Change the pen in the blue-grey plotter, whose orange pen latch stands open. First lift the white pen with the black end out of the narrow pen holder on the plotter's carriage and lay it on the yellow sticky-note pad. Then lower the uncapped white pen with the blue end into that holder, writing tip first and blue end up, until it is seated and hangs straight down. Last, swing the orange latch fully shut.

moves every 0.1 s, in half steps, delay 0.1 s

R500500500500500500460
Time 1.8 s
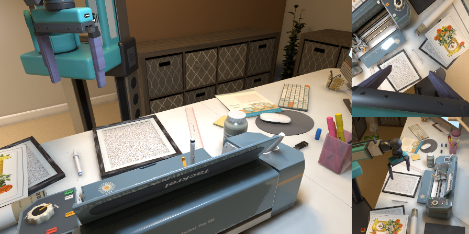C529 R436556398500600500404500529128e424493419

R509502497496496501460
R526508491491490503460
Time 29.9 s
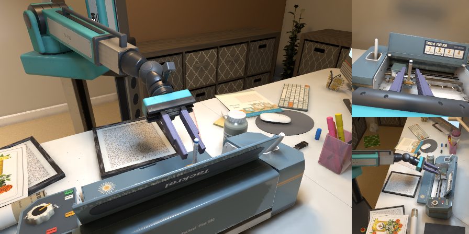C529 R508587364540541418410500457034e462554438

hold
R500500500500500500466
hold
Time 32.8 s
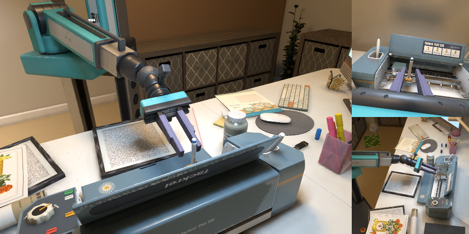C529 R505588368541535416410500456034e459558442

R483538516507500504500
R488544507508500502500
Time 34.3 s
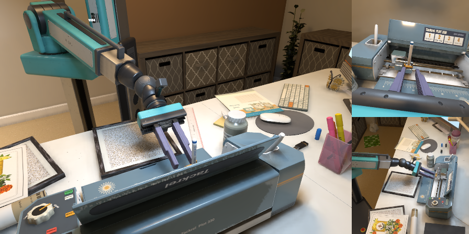C529 R502599370540540418410500456034e456564444

hold
hold
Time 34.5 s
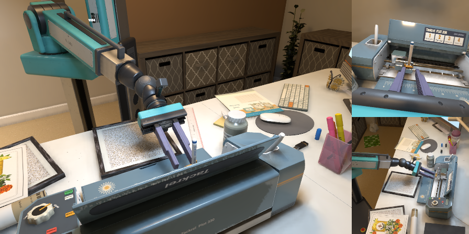C529 R503599370540540418410500456034e457564444

R495492511504500501530
R489480524505500504500
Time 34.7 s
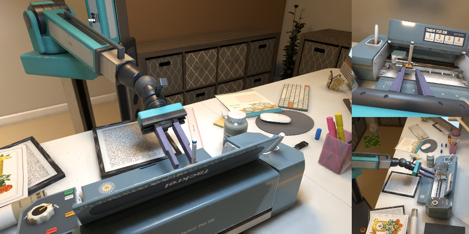C529 R502599370540540418410500456034e457564444

R480464538511500505500
R477452547515500507500
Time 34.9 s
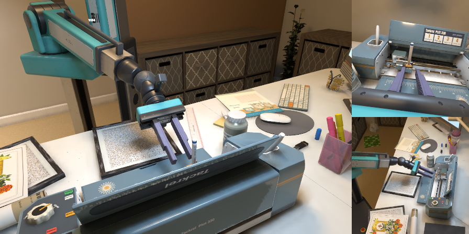C529 R501597373539543419410500457046e456561445

R474442553520500510500
R476440551522500511500
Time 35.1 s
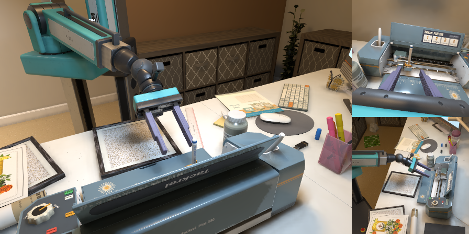C529 R498591379538549421410500457064e453554449

R480448544520500508500
R486462533515500507500
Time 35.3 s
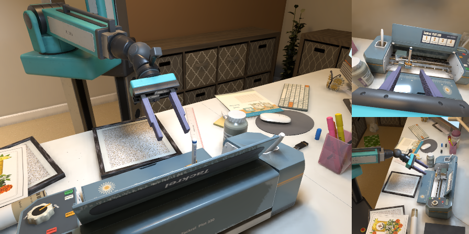C529 R496585384536557426410500457064e452544451

R492478519509500505500
hold
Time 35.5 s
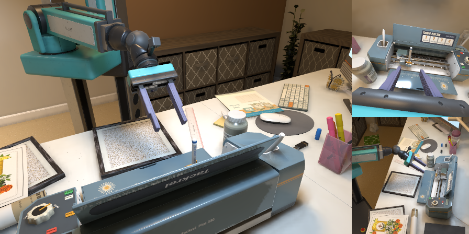C529 R494581387534561429410500456064e451538453

hold
hold
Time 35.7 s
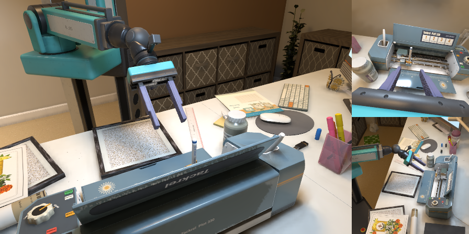C529 R494581388534562429410500457064e451536453

hold
hold
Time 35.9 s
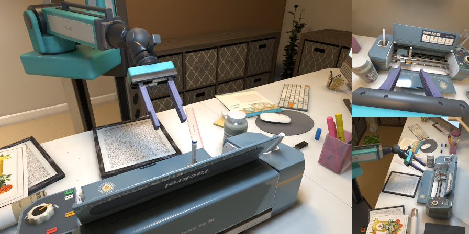C529 R494581388534562429410500457064e451536453

hold
hold
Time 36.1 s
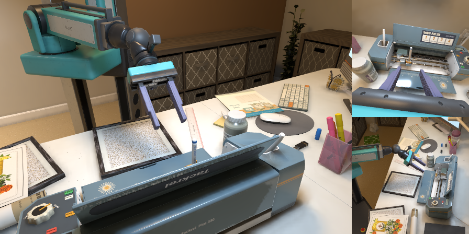C529 R494581388534562429410500457064e451536453

hold
hold
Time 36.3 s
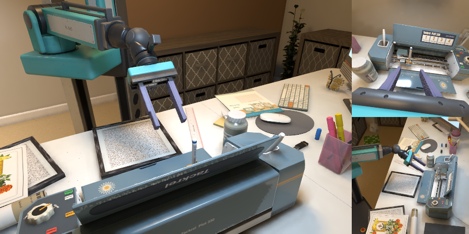C529 R494581388534562429410500457064e451536453

done
